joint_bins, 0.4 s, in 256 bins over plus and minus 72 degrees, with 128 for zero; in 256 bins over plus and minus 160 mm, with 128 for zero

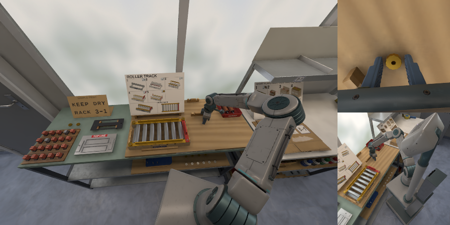R joints 26 61 53 95 -57 55 -41, 603 77 33, -1 0 -100, -100 2 1, 36. Torso joints 585. Base. Head 18 48. Camera -1 174 734, 64 21 -74, 31 -95 0

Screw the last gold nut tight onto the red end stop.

128 128 128 128 128 128 128 44 128 128 128 128 128 128
